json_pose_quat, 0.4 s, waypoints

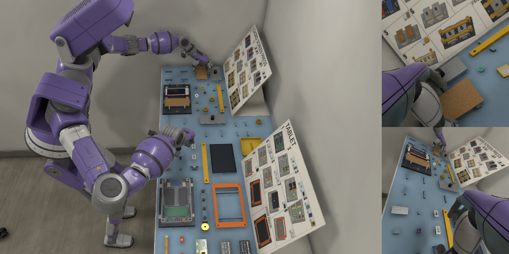R 416 -110 122, -1 1 -100, 49 87 0, 36, tips 15 11 112, 15 82 114, 6 43 74, -10 40 66. L 526 528 15, 1 0 -100, -100 -1 -1, 54, tips 15 -11 124, 23 -79 125, 6 -79 125, -10 -41 62. Base. Camera 429 -907 1112, 2 68 -74, 100 -2 0
{"right": {"position": [0.416, -0.110, 0.122], "rotation": [0.003, -0.255, -0.967, -0.002], "gripper": 0.036, "thumb": [0.015, 0.011, 0.112], "index": [0.015, 0.082, 0.114], "middle": [0.006, 0.043, 0.074], "ring": [-0.010, 0.040, 0.066]}, "left": {"position": [0.526, 0.528, 0.015], "rotation": [0.002, -0.711, 0.703, -0.002], "gripper": 0.054, "thumb": [0.015, -0.011, 0.124], "index": [0.023, -0.079, 0.125], "middle": [0.006, -0.079, 0.125], "ring": [-0.010, -0.041, 0.062]}, "base": [0.000, 0.000, 0.000]}

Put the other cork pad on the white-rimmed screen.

{"right": {"position": [0.417, -0.110, 0.122], "index": [0.015, 0.082, 0.113], "ring": [-0.010, 0.040, 0.065]}, "left": {"position": [0.522, 0.517, 0.083], "rotation": [-0.002, -0.710, 0.704, 0.002], "gripper": 0.039, "thumb": [0.015, -0.024, 0.123], "index": [0.023, -0.075, 0.124], "middle": [0.006, -0.073, 0.124], "ring": [-0.010, -0.042, 0.059]}}
